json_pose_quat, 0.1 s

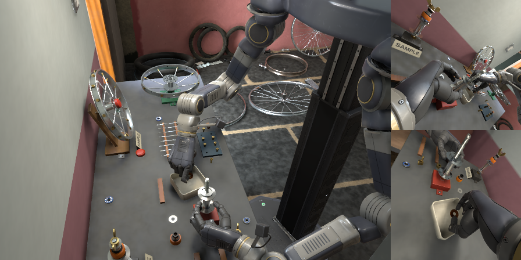R 436 -91 867, -2 3 -100, 72 69 0, 11, tips 18 29 107, 17 64 109, 7 45 62, -10 43 56, -22 42 51. L 462 71 915, -34 -93 -12, -94 35 0, 30, tips 15 -25 124, 23 -70 125, 6 -70 125, -10 -40 66, -21 -39 59. Base. Camera 749 489 1617, -39 -66 -64, -86 51 0
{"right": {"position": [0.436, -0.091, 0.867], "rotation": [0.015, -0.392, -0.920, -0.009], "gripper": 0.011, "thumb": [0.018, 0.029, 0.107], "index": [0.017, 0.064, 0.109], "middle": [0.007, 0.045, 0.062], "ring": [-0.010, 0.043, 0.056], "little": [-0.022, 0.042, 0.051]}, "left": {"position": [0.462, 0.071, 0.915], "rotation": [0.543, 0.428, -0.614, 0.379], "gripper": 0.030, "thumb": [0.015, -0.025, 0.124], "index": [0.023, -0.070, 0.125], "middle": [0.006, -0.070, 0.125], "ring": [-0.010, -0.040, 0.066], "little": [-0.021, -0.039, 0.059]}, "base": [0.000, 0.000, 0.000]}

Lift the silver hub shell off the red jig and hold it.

{"right": {"position": [0.436, -0.091, 0.868], "rotation": [0.015, -0.392, -0.920, -0.008], "gripper": 0.000, "thumb": [0.019, 0.037, 0.103], "index": [0.019, 0.057, 0.105], "middle": [0.007, 0.045, 0.063], "ring": [-0.011, 0.044, 0.055], "little": [-0.021, 0.042, 0.051]}, "left": {"position": [0.460, 0.063, 0.914], "gripper": 0.031, "thumb": [0.015, -0.022, 0.125], "index": [0.023, -0.071, 0.126], "middle": [0.006, -0.072, 0.126], "ring": [-0.010, -0.040, 0.067], "little": [-0.021, -0.039, 0.060]}}
